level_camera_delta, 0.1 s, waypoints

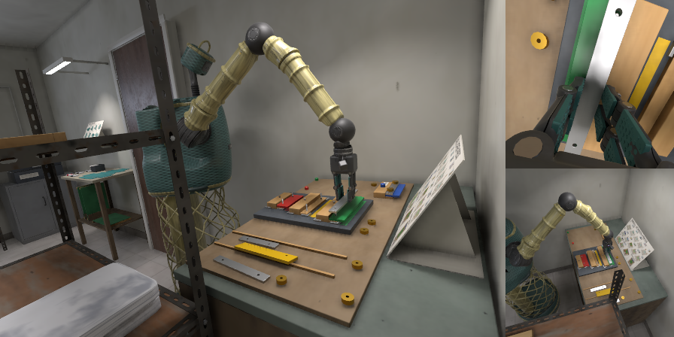R 300 314 907, 0 100 0, -80 0 60, 26. Camera 404, -2 19 98, 99 12 0

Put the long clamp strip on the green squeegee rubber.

R500504500500499500474
